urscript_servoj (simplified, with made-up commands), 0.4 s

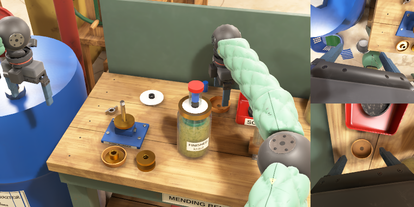R joints 102 8 -108 42 -70 88 -87, 1059 -54 883, 0 0 -100, -88 -47 0, 98. L joints 122 65 -106 105 106 -99 39, 714 436 999, 0 0 -100, 0 -100 0, 110. Torso joints 449. Camera 34 -240 1687, 71 30 -64, 36 -93 -3
right: servoj([1.7851, 0.1454, -1.8890, 0.7262, -1.2213, 1.5310, -1.5140])
right: rq_move(27)
left: servoj([2.1283, 1.1299, -1.8559, 1.8294, 1.8453, -1.7214, 0.6871])
left: rq_move(0)
set_torso([0.449])

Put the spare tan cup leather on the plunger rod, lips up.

right: servoj([1.7838, 0.1423, -1.8896, 0.7239, -1.2204, 1.5311, -1.4875])
